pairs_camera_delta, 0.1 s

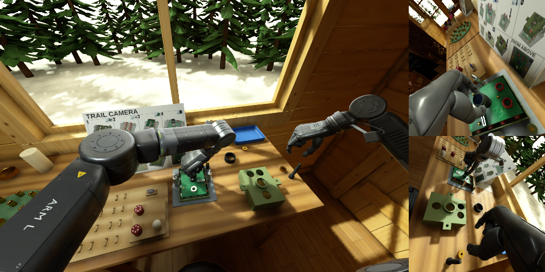R 354 62 535, -1 76 65, -96 -20 21, 23, tips 15 20 125, 15 73 126, 6 44 74, -10 40 66, -21 39 59. L -49 148 576, -1 76 65, 97 -15 19, 15, tips 15 -25 124, 15 -66 125, 6 -45 62, -10 -43 56, -22 -41 51. Base. Camera 565, 1 -76 -65

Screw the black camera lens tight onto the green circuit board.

R: position x=+0 y=+0 z=+0 thumb thumb_x=+0 thumb_y=+0 thumb_z=+0 index index_x=+0 index_y=-1 index_z=+0 middle middle_x=+0 middle_y=+0 middle_z=+0 ring ring_x=+0 ring_y=+0 ring_z=+0 little little_x=+0 little_y=+0 little_z=+0 | L: position x=+0 y=+1 z=+0 rotation rx=+0.0 ry=+0.1 rz=+0.0 grip=-15 thumb thumb_x=+1 thumb_y=-14 thumb_z=-4 index index_x=+2 index_y=+13 index_z=-4 middle middle_x=+0 middle_y=+0 middle_z=+0 ring ring_x=+0 ring_y=+0 ring_z=+0 little little_x=+1 little_y=+0 little_z=+0 | base forward=+0 left=+0 turn_left=+0.0
